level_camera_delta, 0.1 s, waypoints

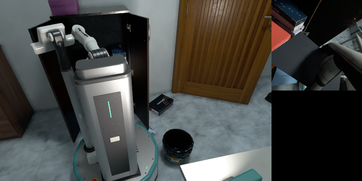R -332 567 1209, -14 98 -10, 97 16 16, 136, tips 22 -26 169, 30 152 172, 6 150 178, -18 148 173, -40 147 146. Base. Camera 1315, -3 56 83, 100 5 0

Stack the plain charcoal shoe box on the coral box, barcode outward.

R490500524t496514503i500493503m500486500r501496501l501498501 B500500500
